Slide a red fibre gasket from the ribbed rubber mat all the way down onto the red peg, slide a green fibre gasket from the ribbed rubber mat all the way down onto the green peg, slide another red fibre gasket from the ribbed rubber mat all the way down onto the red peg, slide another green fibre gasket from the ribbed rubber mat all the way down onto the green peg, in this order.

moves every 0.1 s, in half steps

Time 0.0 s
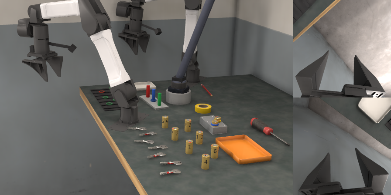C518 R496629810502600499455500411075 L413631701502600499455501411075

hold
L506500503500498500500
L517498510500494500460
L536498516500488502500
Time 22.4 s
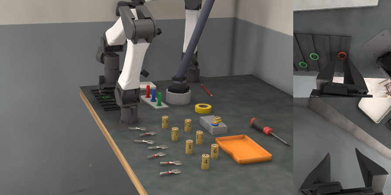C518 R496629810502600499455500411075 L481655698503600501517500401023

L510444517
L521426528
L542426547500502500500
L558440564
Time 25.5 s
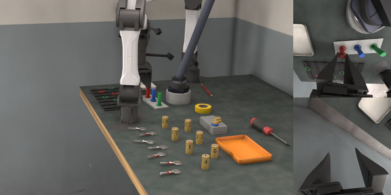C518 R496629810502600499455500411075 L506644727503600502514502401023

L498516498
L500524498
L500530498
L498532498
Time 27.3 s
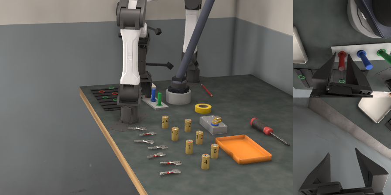C518 R496629810502600499455500411075 L506653728503600502514501401035

L498468502502500500500
L498440502
L496422500
L494422499
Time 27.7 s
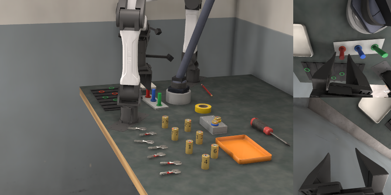C518 R496629810502600499455500411075 L505643728503600503514502401035

L485440494
L464466486
L437488477498498500500
L412508472
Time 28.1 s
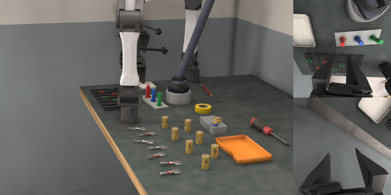C518 R496629810502600499455500411075 L497638725502600502515502401035

L397526464500498500500
L395540460498498500500
L403548463498498498500
L424546471
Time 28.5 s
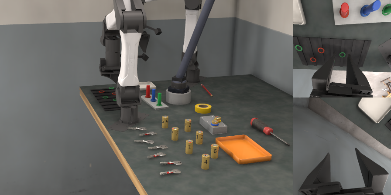C518 R496629810502600499455500411075 L478645719502600501517501401035

L447542476
L472532483
L489522491498500498500
L500512496
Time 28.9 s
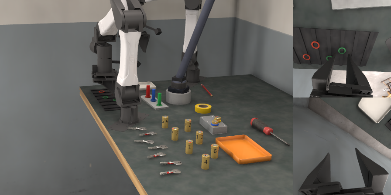C518 R496629810502600499455500411075 L472650716502600501517501401035

hold
hold
hold
L504510500
L506518499
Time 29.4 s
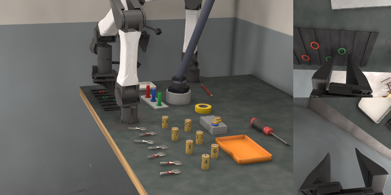C518 R496629810502600499455500411075 L473651716502600501517500401035

L504524500
L504526502500500498497
L504522502
L502516502502500500497
